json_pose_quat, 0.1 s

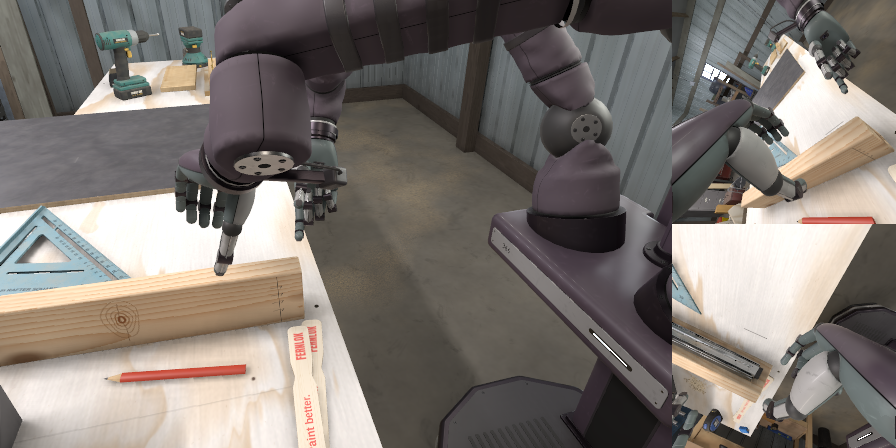R 583 -146 100, 31 92 -24, 1 -25 -97, 37, tips 15 5 140, 15 78 140, 6 35 80, -9 32 70, -22 32 63. L 705 -36 151, 30 -15 -94, -6 98 -18, 70, tips 15 0 140, 21 -84 141, 4 -85 141, -12 -86 136, -28 -88 121. Camera 670 449 459, -20 -83 -53, -97 25 -1
{"right": {"position": [0.583, -0.146, 0.100], "rotation": [0.604, -0.781, 0.092, -0.125], "gripper": 0.037, "thumb": [0.015, 0.005, 0.140], "index": [0.015, 0.078, 0.140], "middle": [0.006, 0.035, 0.080], "ring": [-0.009, 0.032, 0.070], "little": [-0.022, 0.032, 0.063]}, "left": {"position": [0.705, -0.036, 0.151], "rotation": [0.150, -0.044, 0.984, -0.083], "gripper": 0.070, "thumb": [0.015, 0.000, 0.140], "index": [0.021, -0.084, 0.141], "middle": [0.004, -0.085, 0.141], "ring": [-0.012, -0.086, 0.136], "little": [-0.028, -0.088, 0.121]}}

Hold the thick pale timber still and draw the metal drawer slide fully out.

{"right": {"position": [0.588, -0.130, 0.088], "rotation": [0.621, -0.760, 0.145, -0.124], "gripper": 0.036, "index": [0.015, 0.079, 0.141], "middle": [0.007, 0.035, 0.080], "ring": [-0.008, 0.032, 0.070], "little": [-0.022, 0.031, 0.063]}, "left": {"position": [0.714, -0.050, 0.132], "rotation": [0.186, 0.022, 0.981, -0.044], "thumb": [0.015, 0.001, 0.140], "index": [0.021, -0.085, 0.140], "middle": [0.004, -0.084, 0.140], "ring": [-0.013, -0.085, 0.136]}}
